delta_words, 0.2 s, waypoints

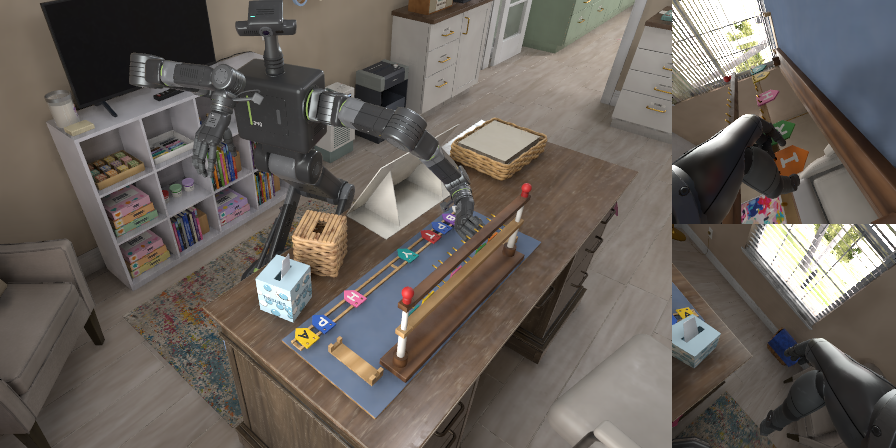R -324 689 1149, 0 100 1, -43 0 -90, 96, tips 15 -12 123, 21 106 124, 4 106 125, -13 107 122, -28 104 102. L 427 924 1083, 68 38 -62, 67 1 74, 30, tips 15 -15 124, 15 -78 125, 7 -43 70, -10 -41 61, -22 -40 55. Base. Camera 1838, -1 62 78, 100 1 0

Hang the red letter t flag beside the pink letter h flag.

R right 0 L left 25 down 6 away 28 tipaway 6 tipleft 6 open 1t500499500i500500500m500499504r500500503l500500501 B500500500
